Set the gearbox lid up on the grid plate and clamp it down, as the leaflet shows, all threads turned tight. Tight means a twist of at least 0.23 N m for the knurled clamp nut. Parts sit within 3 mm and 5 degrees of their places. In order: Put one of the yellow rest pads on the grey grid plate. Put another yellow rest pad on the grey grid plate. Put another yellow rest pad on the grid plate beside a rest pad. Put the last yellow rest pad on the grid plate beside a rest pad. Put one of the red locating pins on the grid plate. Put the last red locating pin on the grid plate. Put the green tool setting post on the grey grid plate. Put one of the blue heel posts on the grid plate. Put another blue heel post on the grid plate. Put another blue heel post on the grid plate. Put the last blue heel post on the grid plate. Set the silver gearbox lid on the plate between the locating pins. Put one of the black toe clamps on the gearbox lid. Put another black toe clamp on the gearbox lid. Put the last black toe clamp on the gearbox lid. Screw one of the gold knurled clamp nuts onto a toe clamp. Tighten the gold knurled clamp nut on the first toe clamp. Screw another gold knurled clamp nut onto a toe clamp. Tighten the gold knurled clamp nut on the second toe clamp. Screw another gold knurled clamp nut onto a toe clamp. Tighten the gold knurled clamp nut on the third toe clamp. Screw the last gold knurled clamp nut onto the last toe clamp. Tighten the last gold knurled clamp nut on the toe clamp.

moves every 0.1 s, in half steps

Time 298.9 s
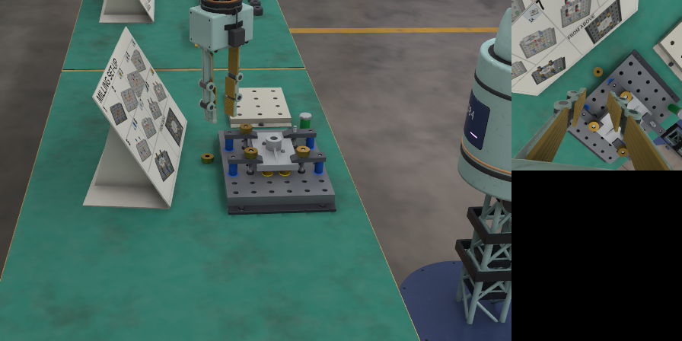C530 R483691640500600500569500572047e554512656

R478528522502440501500
R479534520500440500500
R479540520499442502500
R479548520501444503500
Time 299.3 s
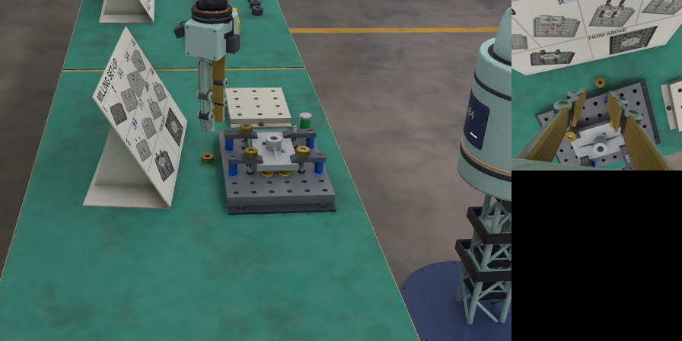C530 R478699645501600500530500595047e547518658

R483556518501448503500
R485566514501460503500
R491566511501474503500
R496552502501488503500
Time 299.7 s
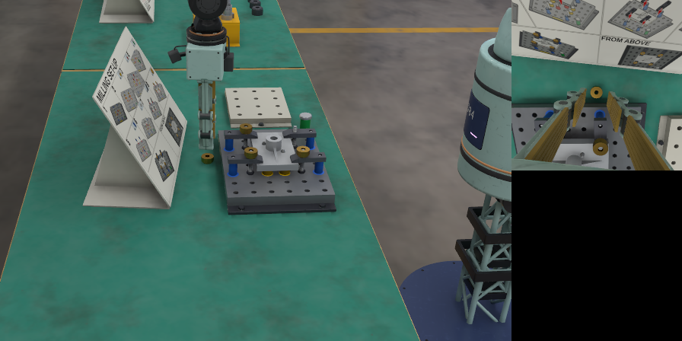C530 R475713648501600500503500600047e539528659

R498534499
R501516498499500502500
hold
R502500501
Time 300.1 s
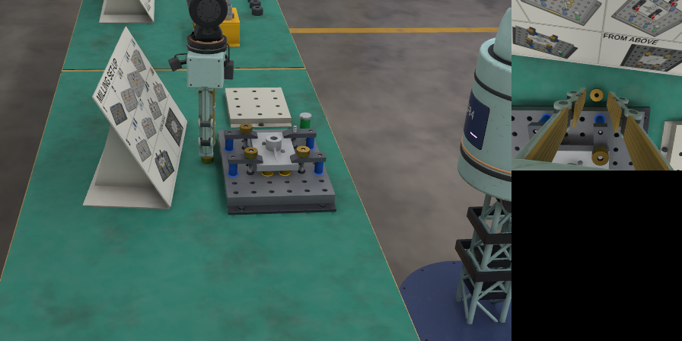C530 R475716648500600500502500600047e537532659

hold
hold
R500504500
R500512500
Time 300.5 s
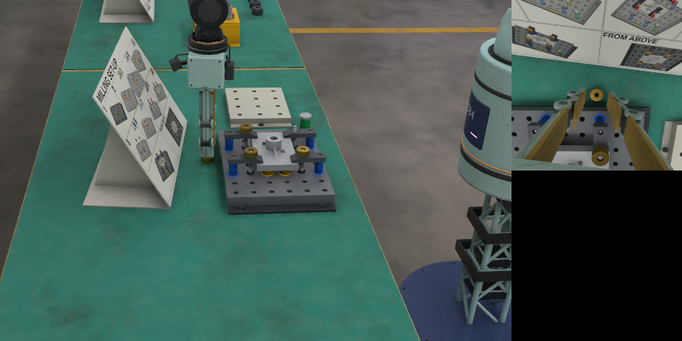C530 R476717648500600500502500600047e537532659

R500526500
R500534500
R500530500
R500520500
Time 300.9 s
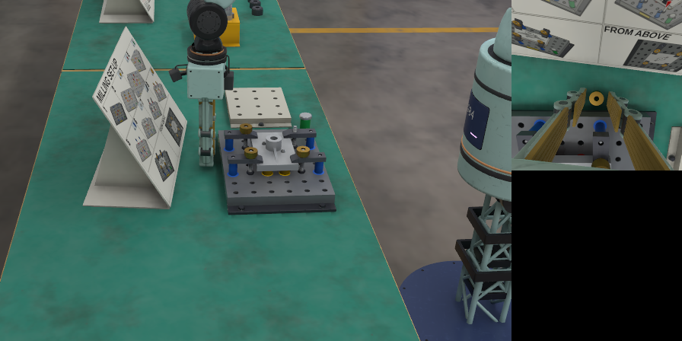C530 R476723648500600500502500600047e534536658

hold
R500502500
hold
R500500500500500500460
R500500500500500500460
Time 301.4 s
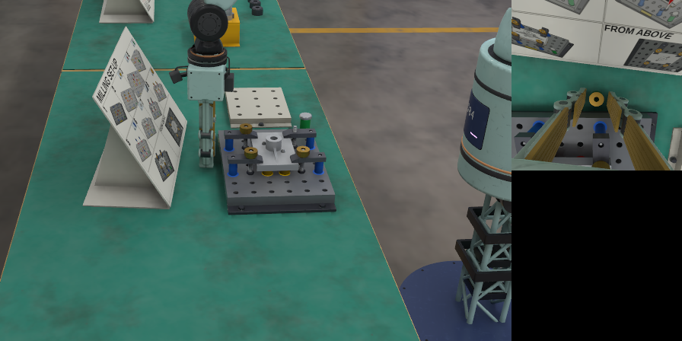C530 R475724648500600500502500600047e534537658

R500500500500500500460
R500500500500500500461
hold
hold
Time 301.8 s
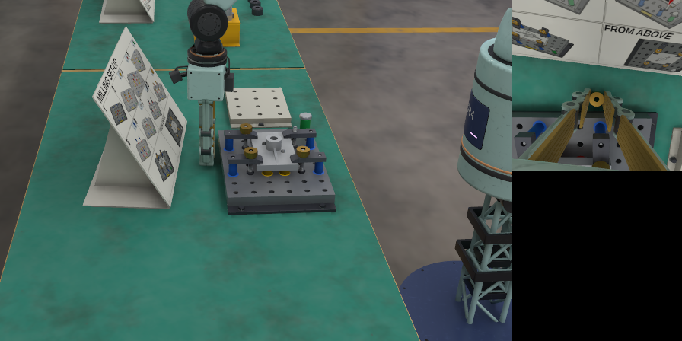C530 R475724648500600500502500600028e534537658

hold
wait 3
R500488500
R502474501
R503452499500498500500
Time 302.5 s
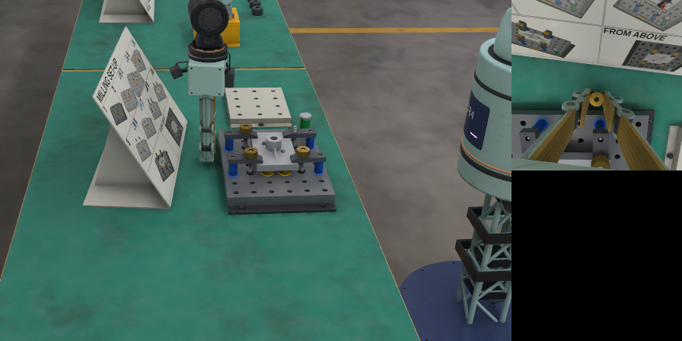C530 R476721648500600499502501600028e535535658

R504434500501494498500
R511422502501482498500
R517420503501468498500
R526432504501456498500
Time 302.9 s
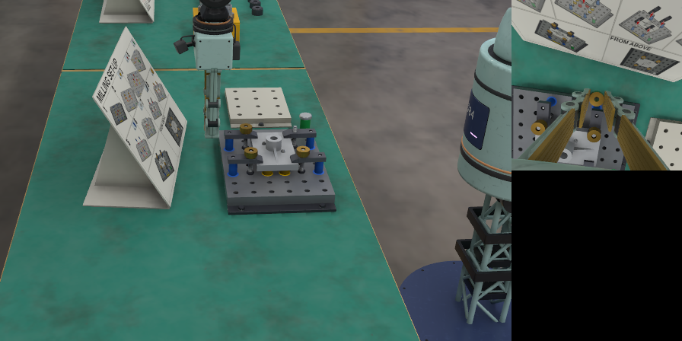C530 R479703648499600500484500599029e544522660

R530446504501450498500
R532458505501446498500
R534464506500444496500
R534472506500444496500
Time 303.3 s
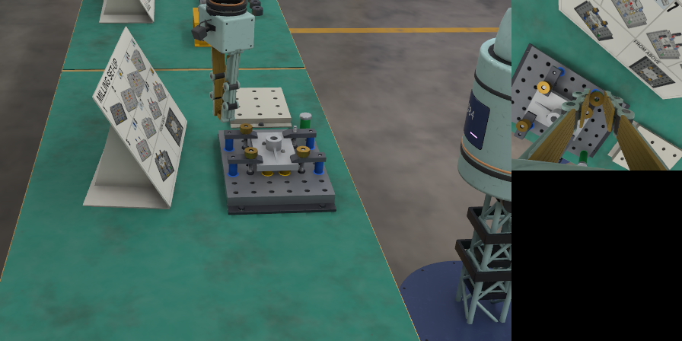C530 R486694649499600500444500583028e552513661

R535478504499442497500
R535480504501440498500
R534482506501442498500
R536486505501442498500
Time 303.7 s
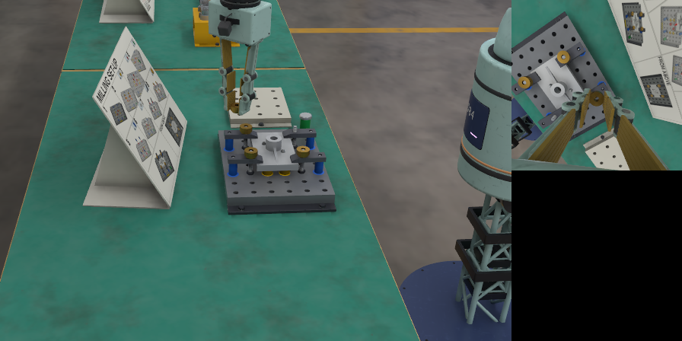C530 R493690650499600500416499554028e558507662

R536488505501440498500
R536492505501440498500
R535494507499440497500
R534496506499440497500
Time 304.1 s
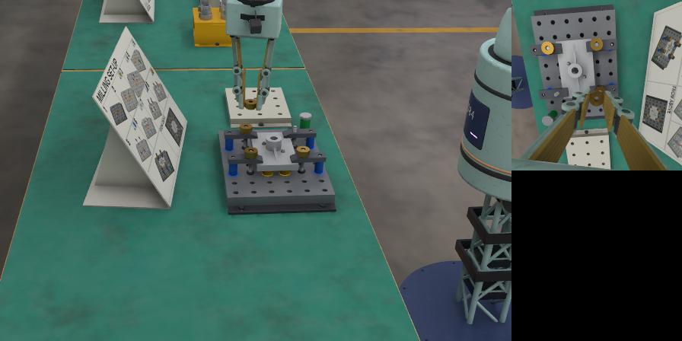C530 R502688652499600500400499505028e562503662

R536496505501440498500
R536498505501440498500
R536500505501440498500
R534504506501440498500
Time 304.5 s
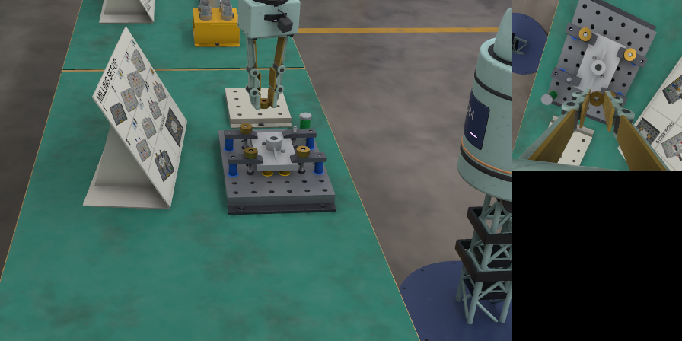C530 R510688653500600500409500458028e565500662

R536504505501442498500
R536506505498442499500
R536508505498440499500
R535512507501440498500
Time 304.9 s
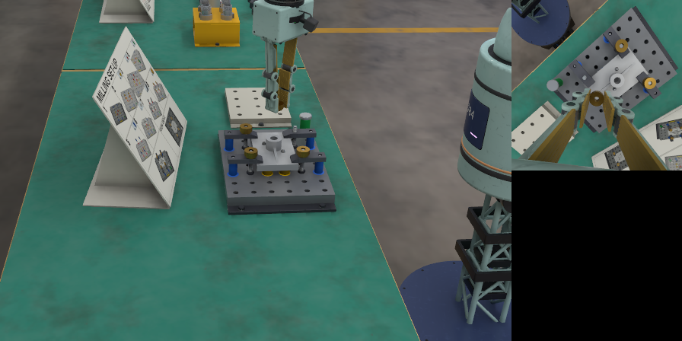C530 R518690654499600500437499422028e567498663

R535514507501440498500
R535518504501442498500
R535520504501444498500
R530526504500450500500
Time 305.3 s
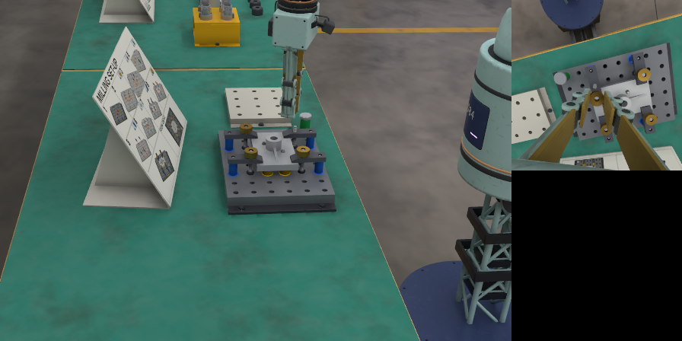C530 R525694655500600500477500403028e567499662

R525530505498460499500
R514528504499474497500
R508520502501488498500
R503510499
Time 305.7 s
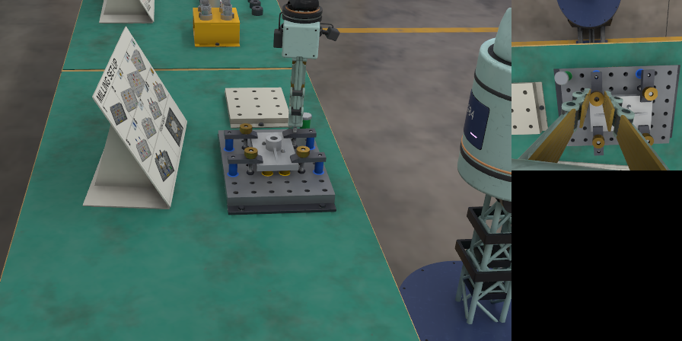C530 R528699656500600500494500400028e563502662

hold
R500500500500500500500
hold
hold
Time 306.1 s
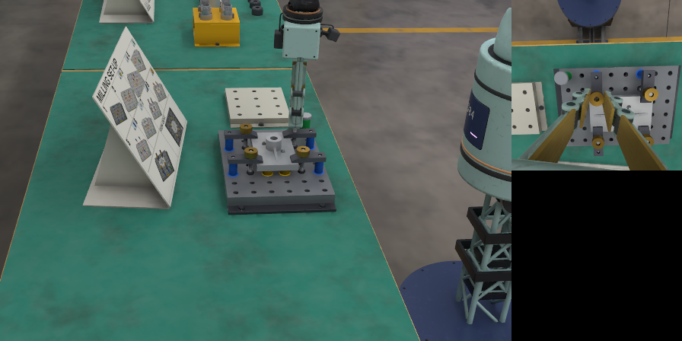C530 R528700655500600500494500400028e563502662

R500504500
R500510500
R500512500
R500510500
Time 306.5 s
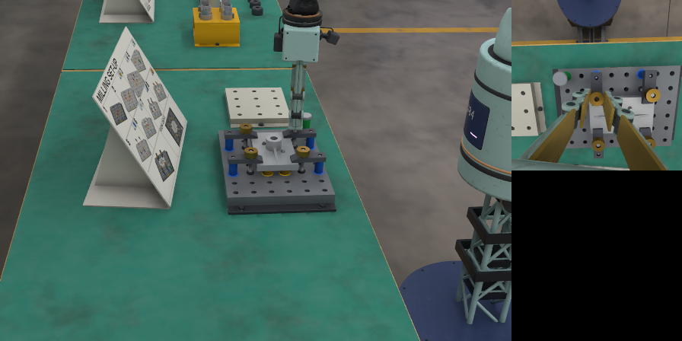C530 R528702655500600500494500400028e561504661

R500508500
R500508500
R500506500
R500504500500506500500
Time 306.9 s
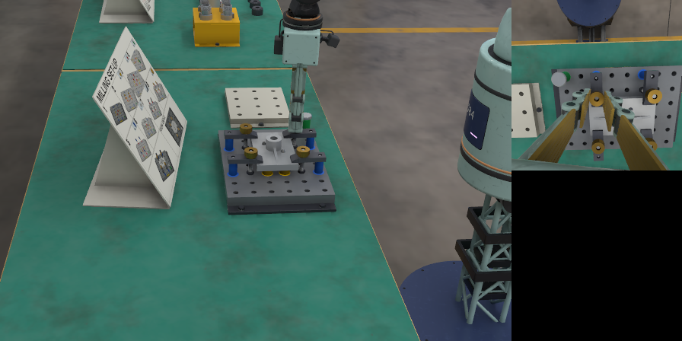C530 R528703655500600500494500400028e560505661

R500504500500534500500
R500504500500564500500
R500504500500576500500
R500504500500580500500
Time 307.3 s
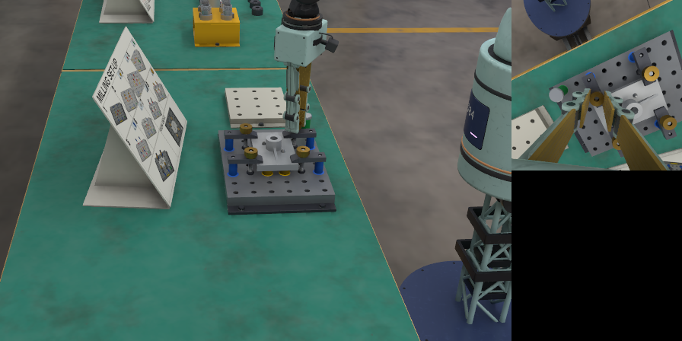C530 R528703655500600500448500414028e560505661

R500504500500580500500
R500504500500580500500
R500504500500580500500
R500504500500580500500
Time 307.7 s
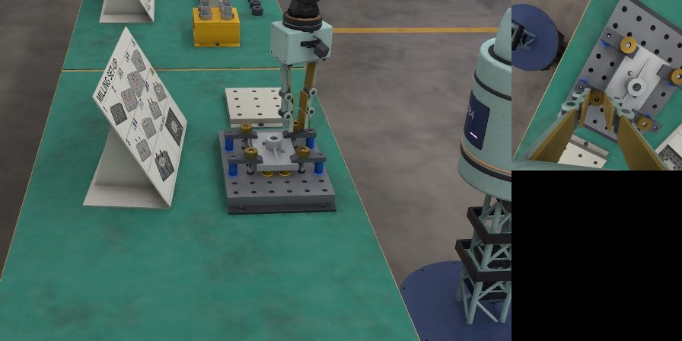C530 R528703655500600499408500460028e560505661

R500504500500580500500
R500504500502578501500
R500504500498578499500
R500504500497580501500
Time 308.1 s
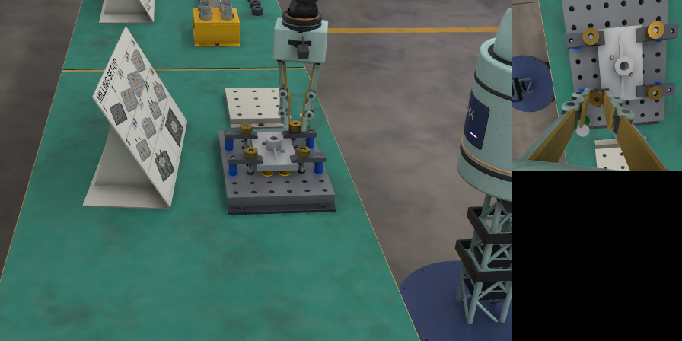C530 R528703655500600498402501520028e559505662

R501504503502580501500
R502502501503580499500
R500502500498580499500
R500502500498580499500
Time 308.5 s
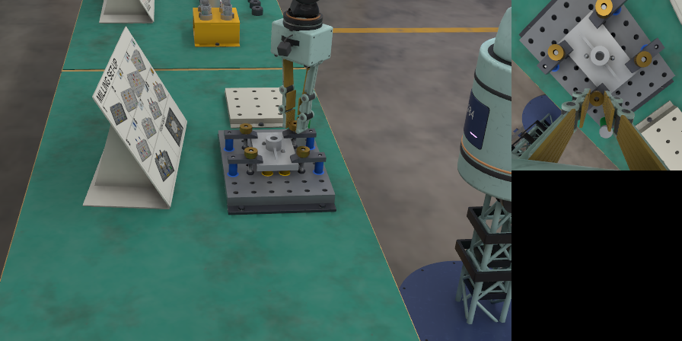C530 R528703655500600499432500573028e559505662

R500502500503580499500
R502502501500578500500
R502502501499580502500
R500502500500580500500
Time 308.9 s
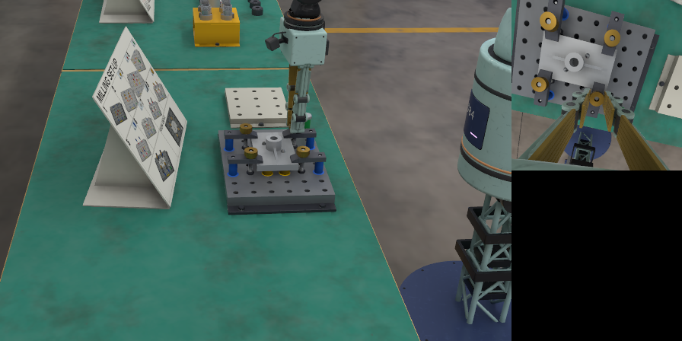C530 R528703655499600500486500599028e560505661

R500502500499578497500
R500502500500580500500
R500502500500580500500
R500502500500580500500
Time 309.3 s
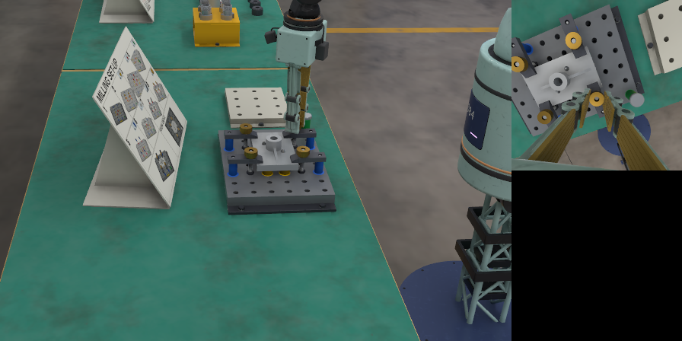C530 R528704655500600500546500589028e560505661

R500502500498580499500
R500502500500578500500
R500502500500578500500
R500502500500578500500
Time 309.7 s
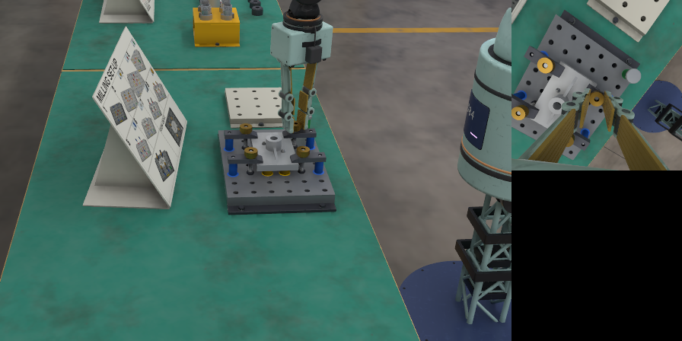C530 R528704655500600500589500546028e559505661

R500502500498578499500
R500502500500580500500
R500502500502578501500
R500502500500578500500
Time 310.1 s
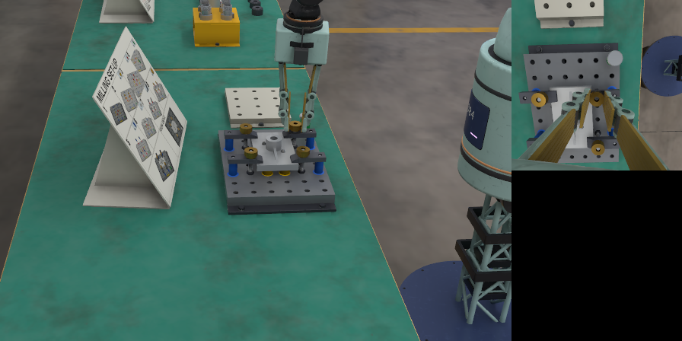C530 R528704655500600501599501487028e560505660

R500502500496578500500
R500502500500580500500
R500502500505578499500
R500502500501578498500
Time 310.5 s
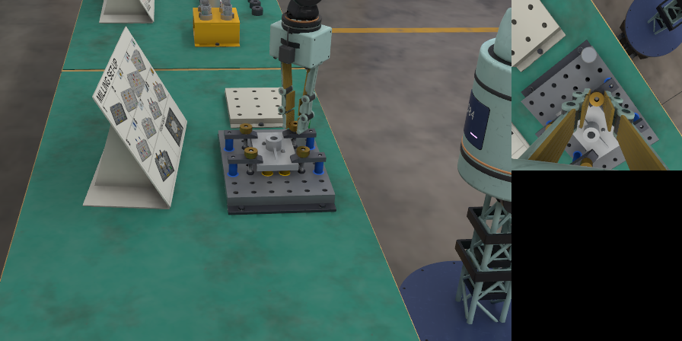C530 R528704655501600502574500432028e559506660

R500502500496578502500
R500502500499570502500
R500502500503538499500
R500502500500510500500
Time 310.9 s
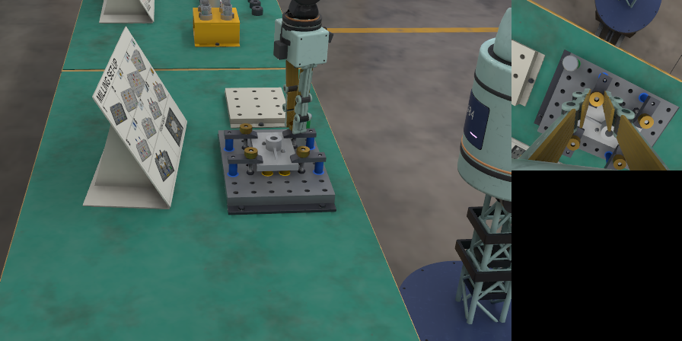C530 R528704655500600500541500409028e559505661

hold
hold
R500502500501500498510
R500502500500500500509
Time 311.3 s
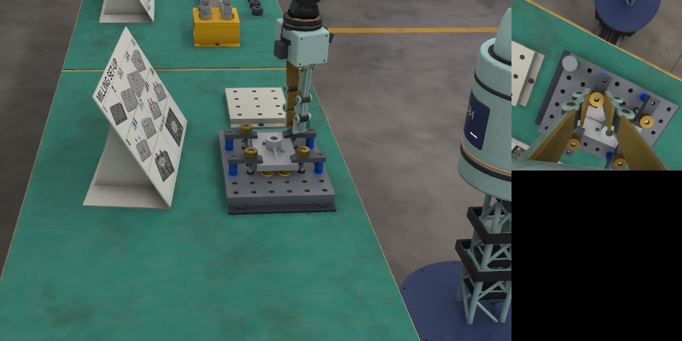C530 R528704655500600500541500409028e559505661

hold
hold
R500500500500490500500
R500498500500458500500
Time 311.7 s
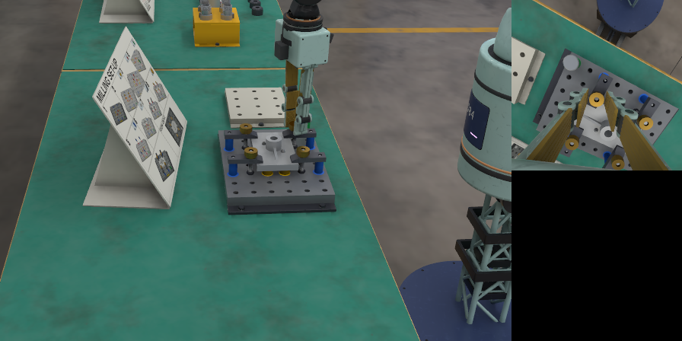C530 R528704656500600500548500412037e559506661

R500498500500432500500
R498500499500422500500
R500500500500420500500
R500500500500422500500
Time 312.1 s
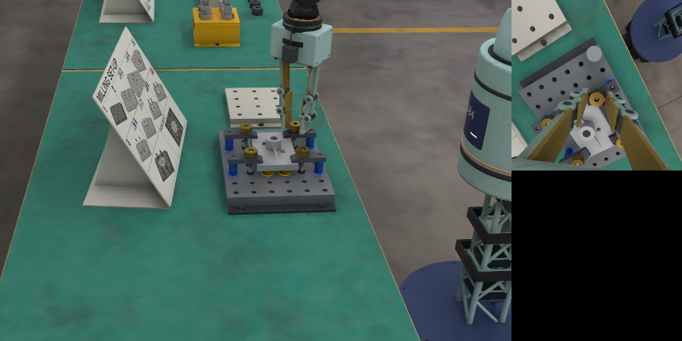C530 R528704655500600500589500455037e559505661

R500498500500422500500
R500500500500422500500
R500500500500422500500
R500500500500422500500
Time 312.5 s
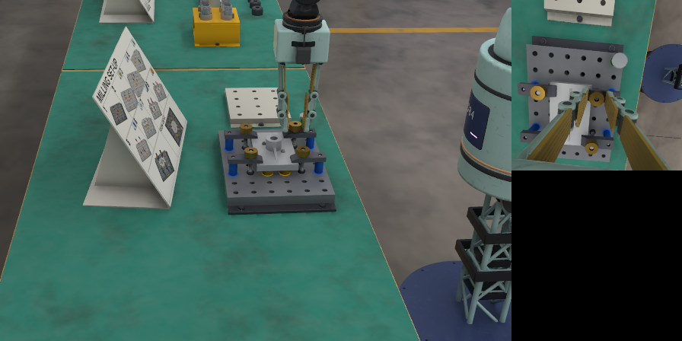C530 R528704655500600500599500514037e559505661

R500500500500422500500
R500500500500422500500
R500498500500422500500
R500498500500420500500
